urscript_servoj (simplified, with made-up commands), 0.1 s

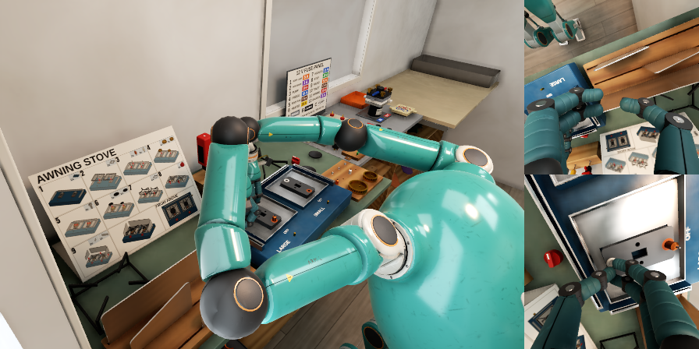R joints 135 0 -81 33 -73 95 66, 503 196 105, -8 0 -100, -99 6 8, 0, tips 0 -3 143, 12 9 148, -12 3 145. L joints 148 120 -87 125 -63 110 116, 329 391 225, 0 0 -100, 25 97 0, 20, tips 0 19 129, 12 -18 131, -12 -18 131. Torso joints 347. Base. Camera -137 725 752, 62 -56 -55, -64 -76 5
right: servoj([2.3617, 0.0004, -1.4084, 0.5764, -1.2749, 1.6525, 1.1445])
right: rq_move(255)
right: set_thumb([0.000, -0.003, 0.143])
right: set_index([0.012, 0.009, 0.148])
right: set_middle([-0.012, 0.003, 0.145])
left: servoj([2.5893, 2.0898, -1.5225, 2.1833, -1.0916, 1.9230, 2.0165])
left: rq_move(214)
left: set_thumb([0.000, 0.019, 0.129])
left: set_index([0.012, -0.018, 0.131])
left: set_middle([-0.012, -0.018, 0.131])
set_torso([0.347])
set_base([0.000, 0.000, 0.0000])

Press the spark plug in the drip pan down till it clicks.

right: servoj([2.3499, -0.0067, -1.4152, 0.5698, -1.2831, 1.6358, 1.1381])
right: set_thumb([0.000, 0.006, 0.139])
right: set_index([0.012, -0.003, 0.143])
right: set_middle([-0.012, -0.004, 0.142])
left: servoj([2.5877, 2.0872, -1.5247, 2.1775, -1.0938, 1.9218, 2.0124])
left: set_index([0.012, -0.019, 0.131])
left: set_middle([-0.012, -0.019, 0.131])
set_base([0.000, 0.000, 0.0001])
